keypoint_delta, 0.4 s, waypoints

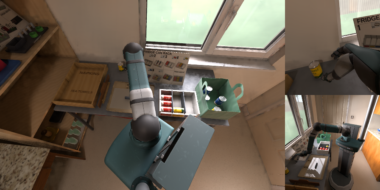R -141 805 817, -62 61 49, 57 -8 82, 70, tips 15 4 125, 21 89 126, 4 89 125. Base. Head -52 58. Camera 1742, 0 85 53, 100 0 0

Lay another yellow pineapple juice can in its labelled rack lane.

R458544562467442516480457518t500500500i500500500m500500500 B500500500
